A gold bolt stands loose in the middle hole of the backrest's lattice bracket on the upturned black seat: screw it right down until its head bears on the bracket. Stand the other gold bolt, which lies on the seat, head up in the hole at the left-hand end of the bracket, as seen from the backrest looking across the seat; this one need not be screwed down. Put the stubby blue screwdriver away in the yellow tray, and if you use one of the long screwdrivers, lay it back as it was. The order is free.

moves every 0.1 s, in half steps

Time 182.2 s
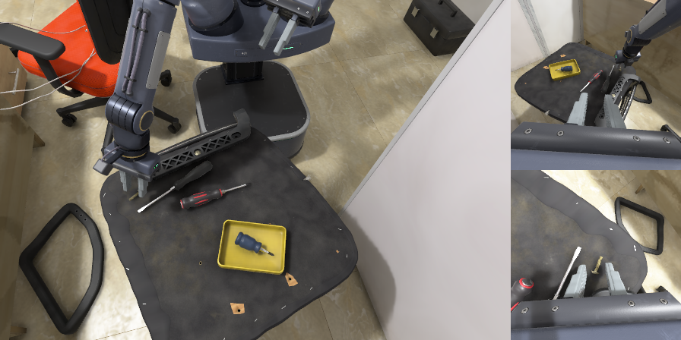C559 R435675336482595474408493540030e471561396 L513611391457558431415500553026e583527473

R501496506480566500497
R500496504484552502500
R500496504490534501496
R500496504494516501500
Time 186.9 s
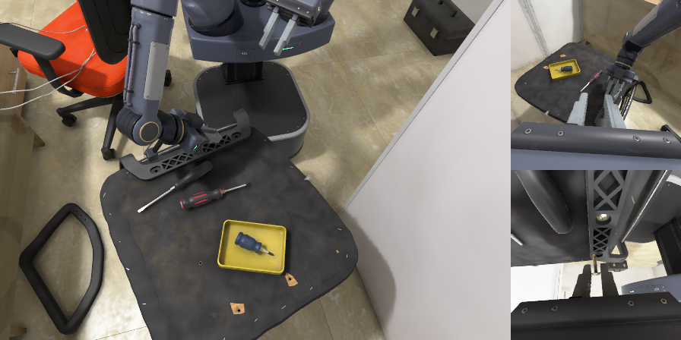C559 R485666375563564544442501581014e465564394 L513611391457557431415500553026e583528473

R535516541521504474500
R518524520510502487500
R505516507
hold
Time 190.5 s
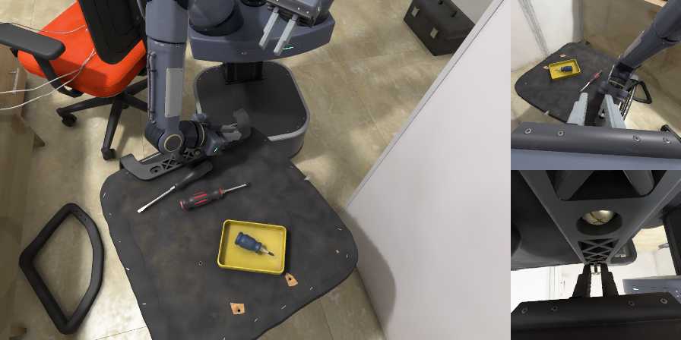C559 R496676384569554548443499582014e467574389 L513611391457557431415500553026e583527473

hold
hold
R500500500
hold
R498494500
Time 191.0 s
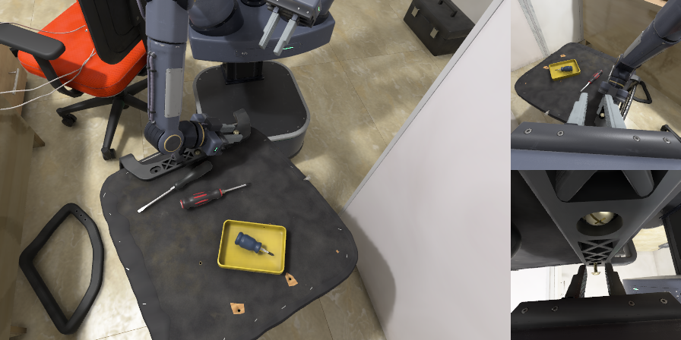C559 R496676384569554548443499582028e467574389 L513611391457557431415500553026e583527473

R494488499
R491476495
R485464490
R476448485
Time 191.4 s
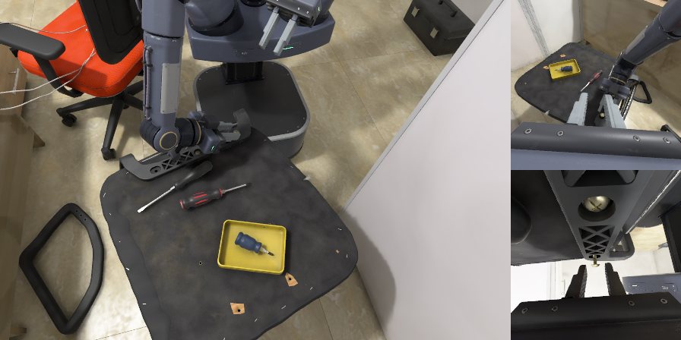C559 R494672383569554548443499582028e465571390 L513611391457557431415500553026e583527473

R468432478
R465426476
R465426476
R470440482
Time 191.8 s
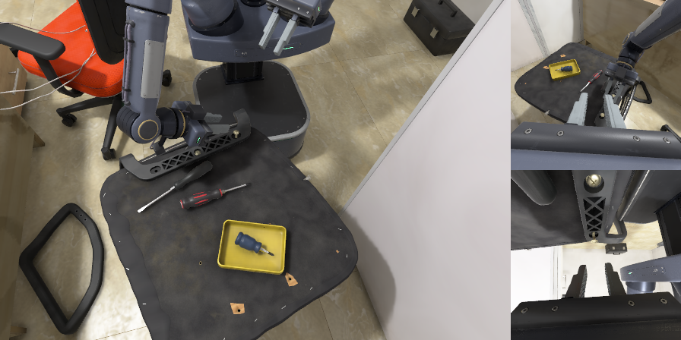C559 R487657378569555548443500582028e461562395 L513611391457557431415500553026e583527473

R481460488
R491478495
hold
R500498502
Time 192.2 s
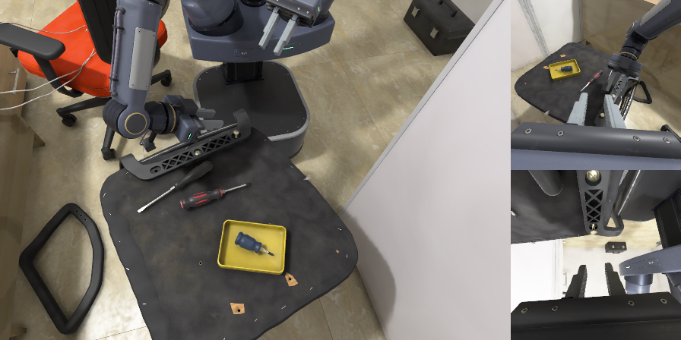C559 R484651376569554548443499582028e460560396 L513611391457557431415500553026e583527473

hold
hold
hold
hold
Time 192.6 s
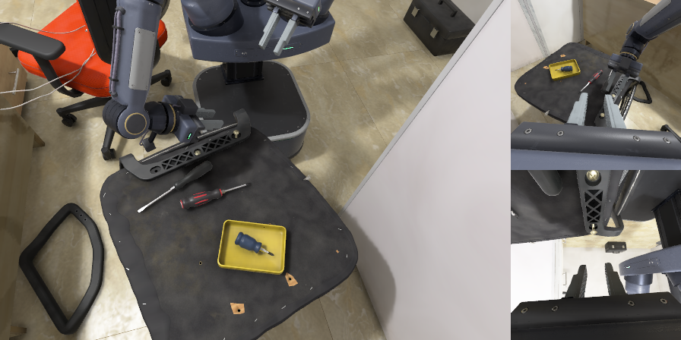C559 R484652376569554548443499582028e460560396 L513611391457557431415500553026e583527473

hold
hold
hold
hold
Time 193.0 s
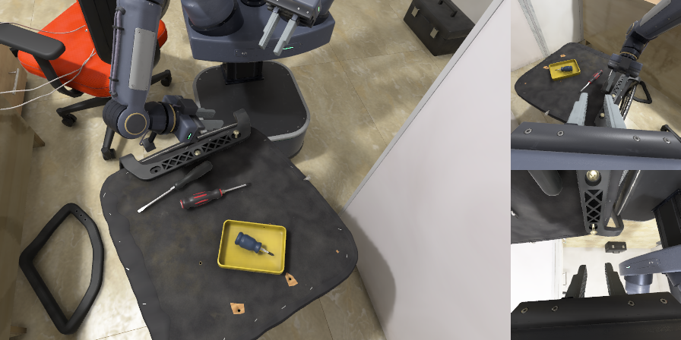C559 R484652376569554548443499582028e460560396 L513611391457557431415500553026e583527473

done
